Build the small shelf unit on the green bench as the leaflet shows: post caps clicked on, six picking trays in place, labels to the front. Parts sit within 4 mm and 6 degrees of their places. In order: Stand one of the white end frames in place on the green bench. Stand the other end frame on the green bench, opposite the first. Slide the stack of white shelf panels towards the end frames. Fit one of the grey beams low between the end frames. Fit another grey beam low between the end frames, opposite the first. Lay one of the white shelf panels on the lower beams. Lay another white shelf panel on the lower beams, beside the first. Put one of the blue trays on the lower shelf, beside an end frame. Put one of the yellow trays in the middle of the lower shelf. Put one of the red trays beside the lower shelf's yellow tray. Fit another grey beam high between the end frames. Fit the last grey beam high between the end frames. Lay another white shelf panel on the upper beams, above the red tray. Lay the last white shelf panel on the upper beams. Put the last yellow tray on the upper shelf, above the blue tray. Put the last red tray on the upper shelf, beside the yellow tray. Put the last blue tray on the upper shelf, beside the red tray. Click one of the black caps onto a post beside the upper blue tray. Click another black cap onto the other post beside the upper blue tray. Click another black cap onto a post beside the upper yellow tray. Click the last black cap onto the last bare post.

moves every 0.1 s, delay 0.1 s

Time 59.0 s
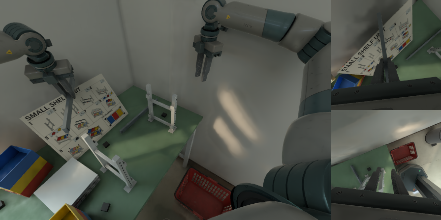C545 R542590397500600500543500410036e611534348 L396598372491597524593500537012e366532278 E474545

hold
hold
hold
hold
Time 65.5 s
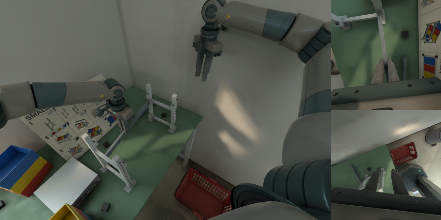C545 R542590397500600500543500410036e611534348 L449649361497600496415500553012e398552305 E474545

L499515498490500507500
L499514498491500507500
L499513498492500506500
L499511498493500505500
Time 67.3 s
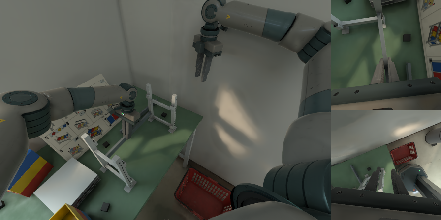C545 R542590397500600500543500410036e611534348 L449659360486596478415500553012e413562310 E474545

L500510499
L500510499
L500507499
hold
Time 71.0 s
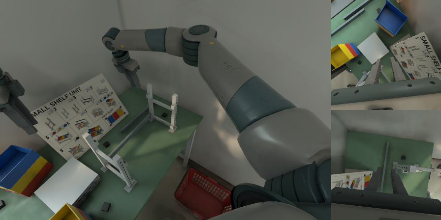C544 R460618414516597521582499442033e527543364 L385591323497600499450500587032e350522247 E474545

R502571499 L481488487501507497500
R502571499 L491494493
R502569500
R502566500
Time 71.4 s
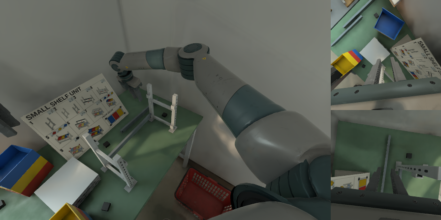C544 R460642414515597521582499442033e525556364 L380589320500600500456500590032e347523241 E474545

R502554500
R501540498
R501522498
hold
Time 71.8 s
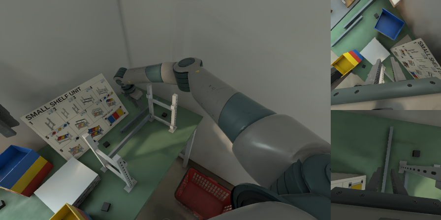C545 R460656414515597521582499442033e523564362 L380589319500600500456500590032e347523241 E474545

hold
hold
R501500499
hold
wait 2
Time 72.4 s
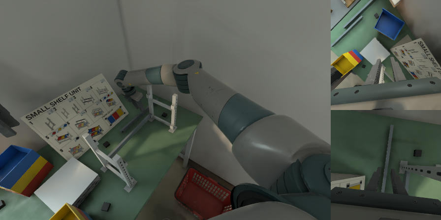C544 R460658414515597521582500443033e523566362 L380589319500600500456500590032e347523241 E474545

R503499500 L503499500
hold
hold
hold
hold
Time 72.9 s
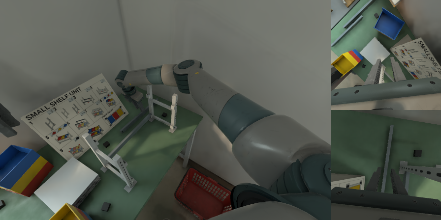C544 R461658414515597521582500443033e523566362 L381589320500600500456500590032e347523241 E474545

R502506499
R502514499
R502525499
R502531499
R502530499
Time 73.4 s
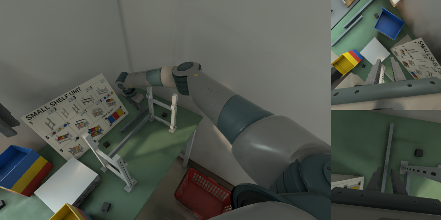C544 R461663414515597521582499442033e521570361 L381589320500600500456500590032e347523241 E474545

R502525499
R502515499
hold
hold
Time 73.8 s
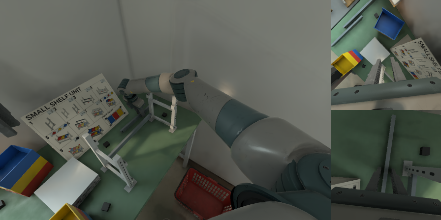C544 R461671414515597521582499442033e520574360 L381589320500600500456500590032e347523241 E474545

R501499499500499501467
hold
hold
R501498500500500500500
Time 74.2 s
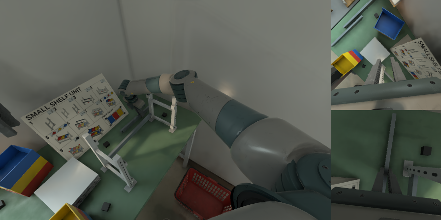C544 R461671414515597521582500443011e521574360 L381589320500600500456500590032e347523241 E474545

hold
R501492499
R501485499
R501475499
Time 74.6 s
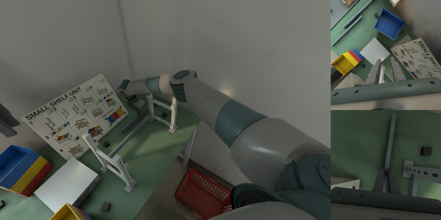C545 R461671414515597521582500443012e521573360 L381589320500600500456500590032e347523241 E474545

R502469499
R501469499
R501473499
R501482499
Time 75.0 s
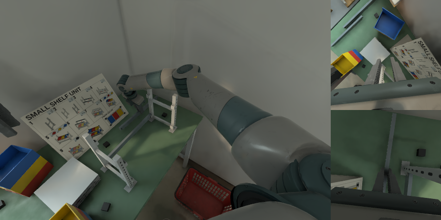C544 R461662414515597521582500443012e523568362 L381589320500600500456500590032e347523241 E474545

hold
hold
hold
hold
